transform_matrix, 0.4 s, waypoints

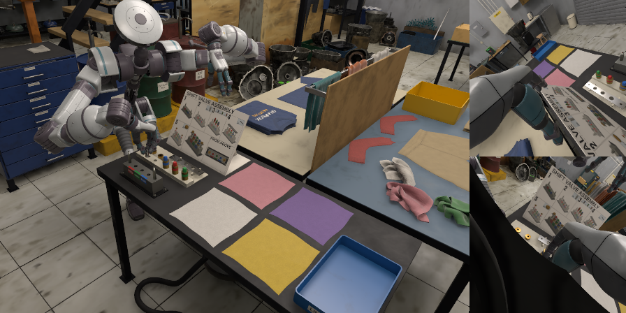R 699 -198 147, 0 1 -100, -29 96 1, 5, tips 23 46 153, 30 73 154, 6 69 155. L 637 193 343, 0 0 -100, -100 0 0, 119, tips 22 14 152, 30 -130 154, 6 -130 154. Base. Camera 1962 -605 941, -69 48 -53, 54 84 5
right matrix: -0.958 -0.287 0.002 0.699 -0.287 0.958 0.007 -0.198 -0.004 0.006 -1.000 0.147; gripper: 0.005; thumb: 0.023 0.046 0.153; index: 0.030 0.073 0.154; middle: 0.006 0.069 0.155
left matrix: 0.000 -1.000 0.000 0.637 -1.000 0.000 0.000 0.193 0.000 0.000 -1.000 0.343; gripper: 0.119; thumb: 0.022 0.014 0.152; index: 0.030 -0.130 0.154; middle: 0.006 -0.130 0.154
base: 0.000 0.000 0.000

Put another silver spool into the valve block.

right matrix: -0.958 -0.286 0.008 0.723 -0.286 0.958 0.002 -0.232 -0.008 0.000 -1.000 0.124; gripper: 0.000; thumb: 0.021 0.054 0.150; index: 0.030 0.071 0.153; middle: 0.006 0.063 0.152
left matrix: -0.001 -1.000 0.000 0.637 -1.000 0.001 0.000 0.193 0.000 0.000 -1.000 0.344
